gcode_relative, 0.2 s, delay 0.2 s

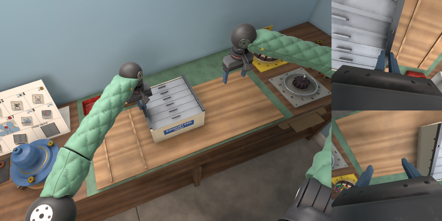R 530 -566 212, 0 -1 -100, 49 87 -1, 80. L 791 -225 161, 0 0 -100, 49 87 0, 11. Base. Camera 289 65 879, 45 -38 -81, -75 -65 -11

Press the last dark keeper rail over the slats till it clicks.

T2 G91 G1 X-0.4 Y-0.1 Z-5.4 A0.0 B0.0 C0.0 S0.0
